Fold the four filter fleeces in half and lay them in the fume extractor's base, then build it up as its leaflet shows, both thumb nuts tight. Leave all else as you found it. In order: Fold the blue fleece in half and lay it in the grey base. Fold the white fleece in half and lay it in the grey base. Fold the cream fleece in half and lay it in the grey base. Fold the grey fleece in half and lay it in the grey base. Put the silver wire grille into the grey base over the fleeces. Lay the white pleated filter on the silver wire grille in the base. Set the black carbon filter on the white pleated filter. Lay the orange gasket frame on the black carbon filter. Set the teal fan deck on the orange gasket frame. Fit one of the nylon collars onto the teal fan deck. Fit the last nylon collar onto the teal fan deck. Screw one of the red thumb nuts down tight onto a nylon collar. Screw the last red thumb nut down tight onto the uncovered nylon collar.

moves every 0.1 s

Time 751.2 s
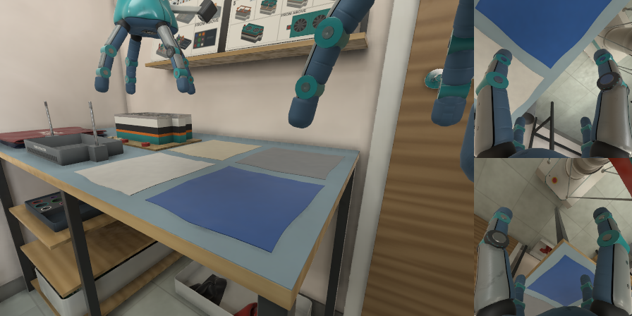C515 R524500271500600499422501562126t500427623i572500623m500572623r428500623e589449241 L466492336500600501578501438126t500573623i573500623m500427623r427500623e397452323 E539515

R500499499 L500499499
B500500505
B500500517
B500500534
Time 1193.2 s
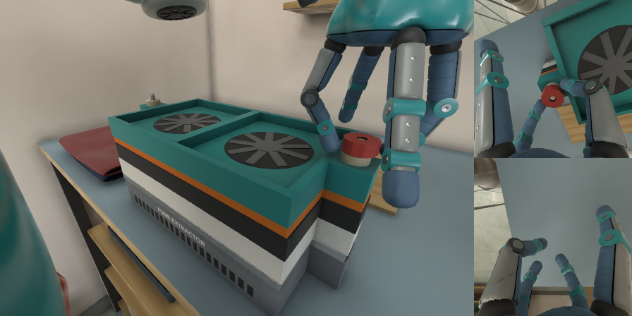C527 R579505259500600500599500511020t500480623i575500622m500514624r468500623e616466198 L527519292499600499403499526032t500523623i587500616m500477623r415500617e477479343 E547527

Li506500496r489500492
Lr491500493
Li504500497
L499499499500493500500
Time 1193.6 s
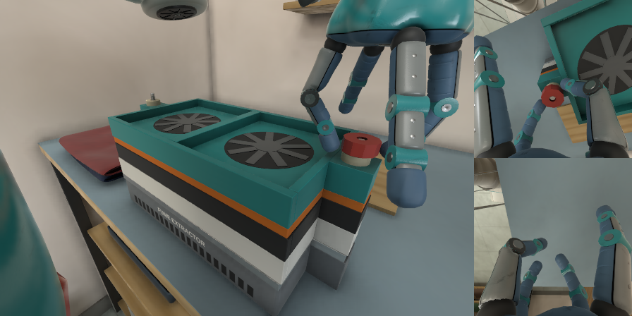C527 R579505259500600500599500511020t500480623i575500622m500514624r468500623e616466198 L527519292499600499403499525032t500523623i592500612m500477623r405500610e477479343 E547527

L499499499500481500500i503500497
L499499499500472500500i504500497
L500499500500469501500
L500499500500469501500
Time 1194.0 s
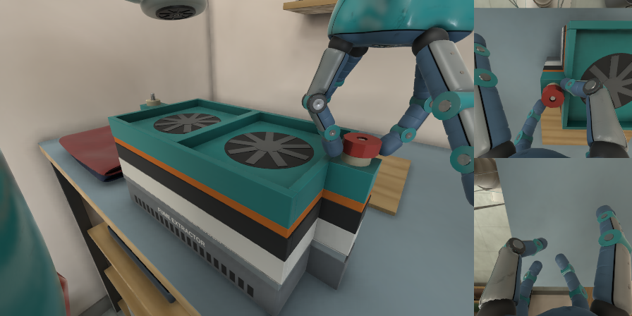C527 R579505259500600500599500511020t500480623i575500622m500514624r468500623e616466198 L527519292499600498401499485032t500523623i595500609m500477623r404500609e477479343 E547527

L499498499500469500500
L499498499501469500500
L499499500501469500500
L500499500500469501500
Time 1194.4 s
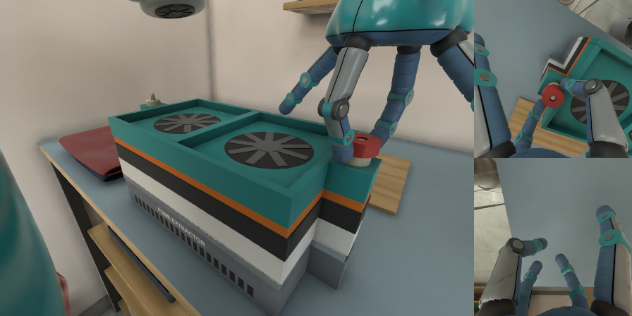C527 R579505259500600500599500511020t500480623i575500622m500514624r468500623e616466198 L527519293500600499419500442032t500523623i596500609m500477623r404500609e476478343 E547527

L500499499500469501500
L499499499500469500500
L499499499500469500500
L499498499500469500500
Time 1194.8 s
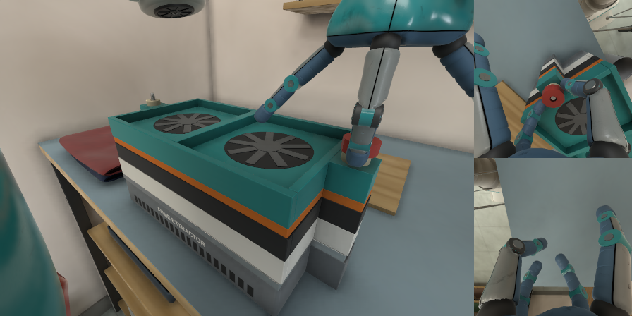C527 R579505259500600500599500511020t500480623i575500622m500514624r468500623e616466198 L527519292501600498448499414032t500523623i596500609m500477623r404500609e476478343 E547527

L499498499500469500500
L499499499500469500500
L499499499500469501500
L499499499500469501500
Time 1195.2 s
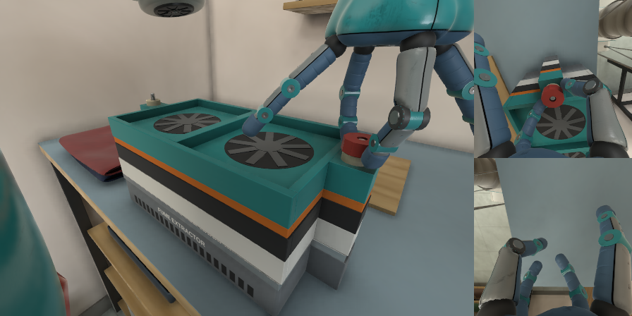C527 R579505259500600500599500511020t500480623i575500622m500514624r468500623e616466198 L527519292501600499498499400032t500523623i596500609m500477623r404500609e476478343 E547527

L500499499500469500500
L500499499501469500500
L499498499501469500500
L499498499500469500500
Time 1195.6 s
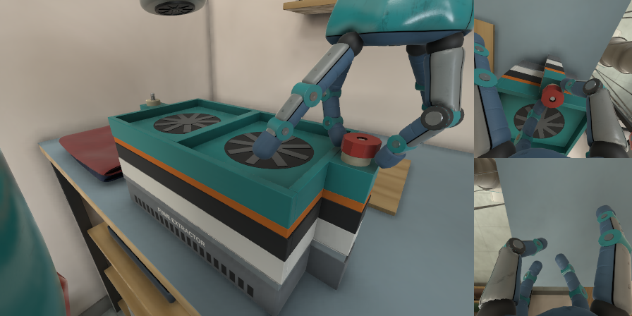C527 R579505259500600500599500511020t500480623i575500622m500514624r468500623e616466198 L527519292502600500543499410032t500523623i596500609m500477623r404500609e476477343 E547527

L499499500500469500500
L499499500500469501500
L499499500500469501500
L500499499500469500500
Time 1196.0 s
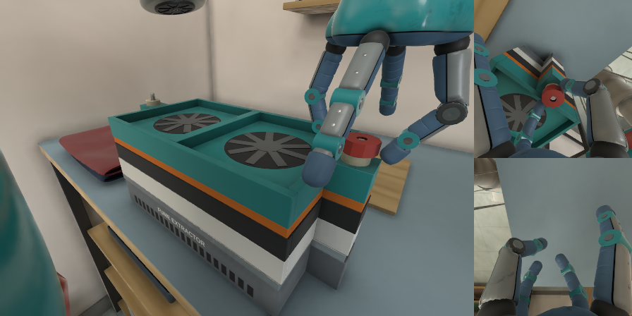C527 R579505259500600500599500511020t500480623i575500622m500514624r468500623e616466198 L527519292501600500575499434032t500523623i596500609m500477623r404500609e476477343 E547527

L500498499500469500500
L499498499500469500500
L499499499500476500500
L500499499500488500500
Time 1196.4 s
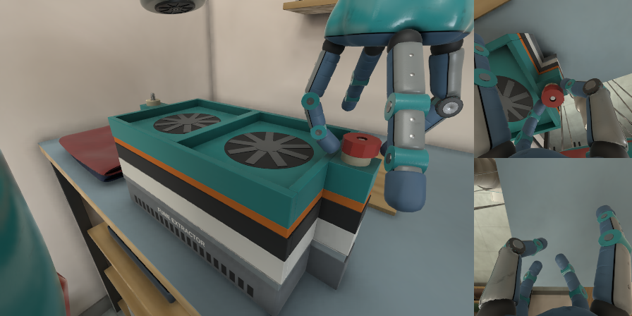C527 R579505259500600500599500511020t500480623i575500622m500514624r468500623e616466198 L527519292502600501596499473032t500523623i596500609m500477623r404500609e477477343 E547527

hold
hold
L499499500
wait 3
Lt500495500m500505500
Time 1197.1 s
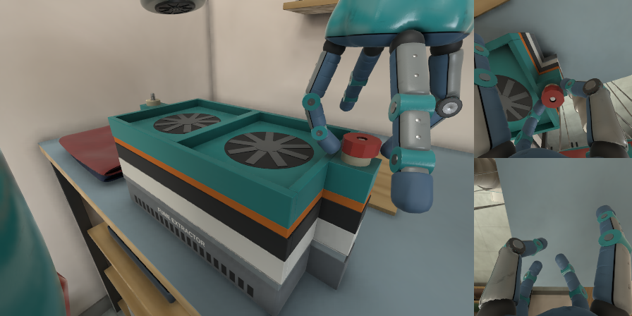C527 R579505259500600500599500511020t500480623i575500622m500514624r468500623e616466198 L528519292501600501596499474032t500523623i596500609m500477623r404500609e477477343 E547527

hold
Lt500495500m500505500
L499498499t500497500m500501500
Lt500496498i499500500m500506497
Lt500493496i496500503m500511495r504500504
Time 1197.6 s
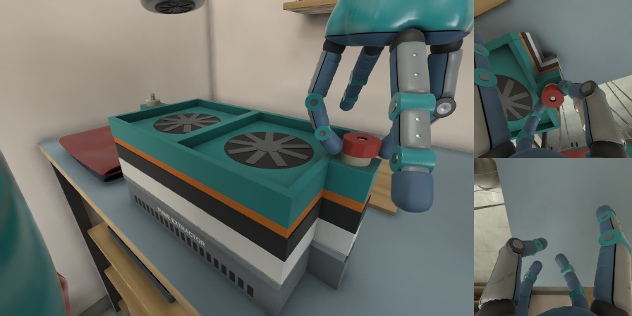C527 R579505259500600500599500511020t500480623i575500622m500514624r468500623e616466198 L528519292501600501596499474025t500519624i596500609m500480624r404500609e477477343 E547527

Lt500492496i495500504m500513494r505500504
Lt500491496i495500504r505500504
Li495500504r505500504
Li495500504r505500504
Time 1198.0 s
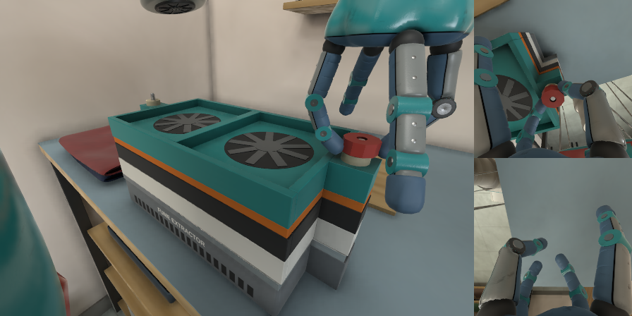C527 R579505259500600500599500511020t500480623i575500622m500514624r468500623e616466198 L527519292501600501596499474023t500518623i590500613m500481623r409500613e477477343 E547527

Li494500504r506500504
hold
Li494500504r505500503
Li494500503r506500503
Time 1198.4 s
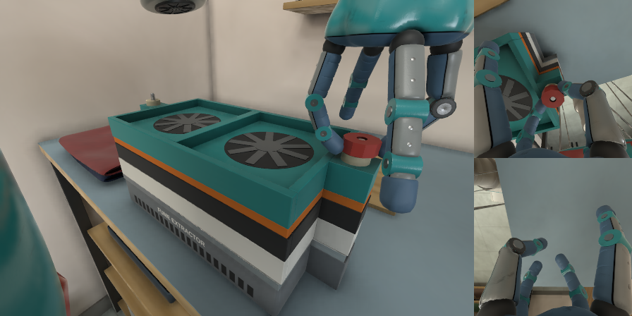C527 R579505259500600500599500511020t500480623i575500622m500514624r468500623e616466198 L527519292501600501596499474023t500518623i585500617m500481623r415500617e477477343 E547527

hold
Li494500503r506500503
Li495500503r506500503
hold
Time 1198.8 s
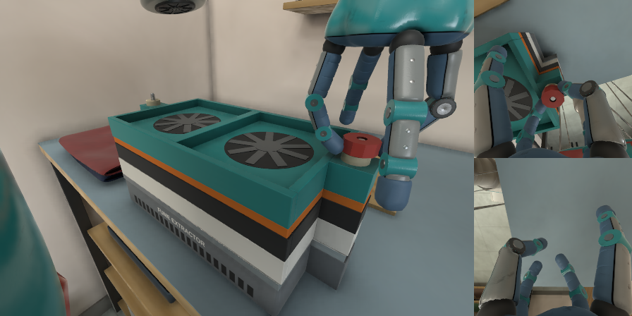C527 R579505259500600500599500511020t500480623i575500622m500514624r468500623e616466198 L527519292501600501596499474023t500518623i578500621m500481623r423500621e477477343 E547527

hold
L499498500500509500500
L499498500500524500500
L499498499500536500500
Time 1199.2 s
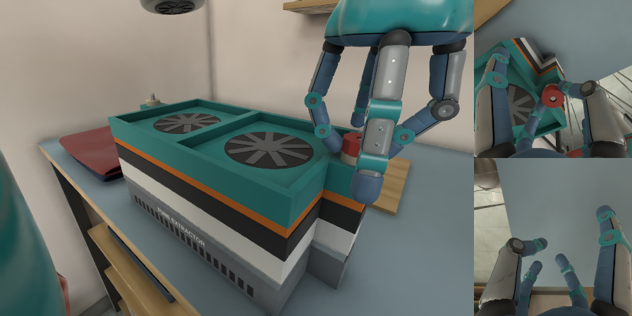C527 R579505259500600500599500511020t500480623i575500622m500514624r468500623e616466198 L527519292501600500591499458023t500518623i576500622m500482623r425500622e476477343 E547527

L499498499500540499500
L499499500500540499500
L499498500500540499500
L499498499500540499500
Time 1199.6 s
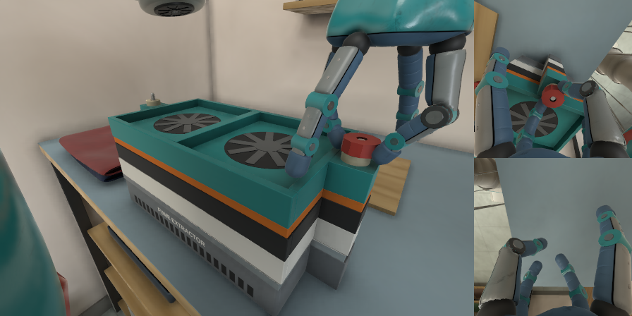C527 R579505259500600500599500511020t500480623i575500622m500514624r468500623e616466198 L527519292502600499546499411023t500518623i576500622m500482623r425500622e476478343 E547527

L499499499500540499500
L499498500500541500500
L499498500500541500500
L499498499500540499500
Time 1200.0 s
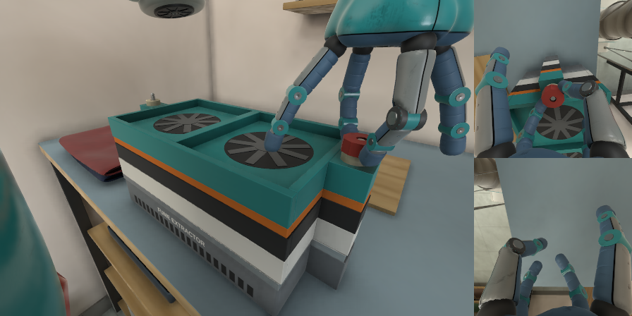C527 R579505259500600500599500511020t500480623i575500622m500514624r468500623e616466198 L527519292501600499494499400023t500518623i576500622m500482623r425500622e476478343 E547527

L499498499500540499500
L499498499500540499500
L499498500500540500500
L499498500500540500500
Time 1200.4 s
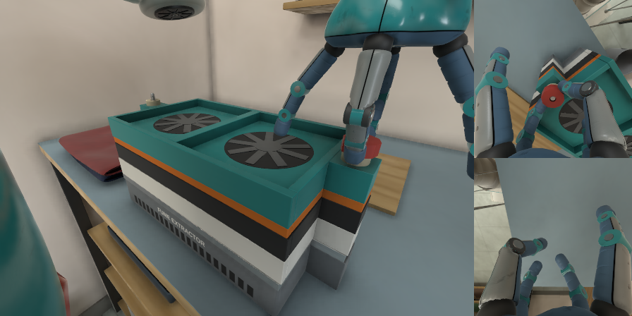C527 R579505259500600500599500511020t500480623i575500622m500514624r468500623e616466198 L527519292500600498434499425023t500518623i576500622m500482623r425500622e476479343 E547527

L499498499500540499500
L499499500500540499500
L499499500500541500500
L500498499500541500500
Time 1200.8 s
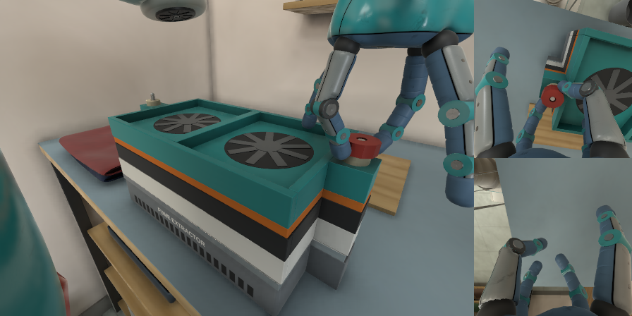C527 R579505259500600500599500511020t500480623i575500622m500514624r468500623e616466198 L527519292499600498403499476023t500518623i576500622m500481623r425500622e476479343 E547527

L500498500500540499500
L499498500500540499500
L499498499500531500500
L500498499500515500500
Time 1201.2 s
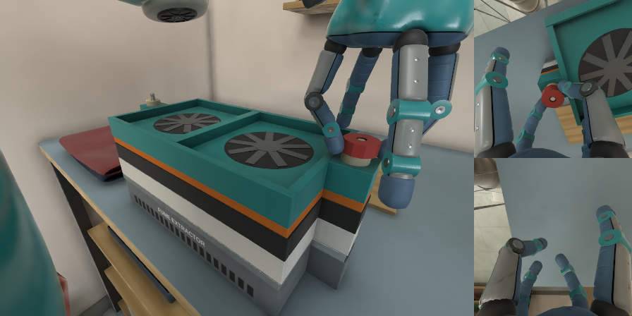C527 R579505259500600500599500511020t500480623i575500622m500514624r468500623e616466198 L527519292499600499403499525023t500518623i576500622m500481623r425500622e477479342 E547527

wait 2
L499499499500500500500t500494497m500509496
Lt500498499m500503499
Lt500501500m500499500
Lt500502500m500498500
Lt500503500m500497500
Lt500503500m500497500
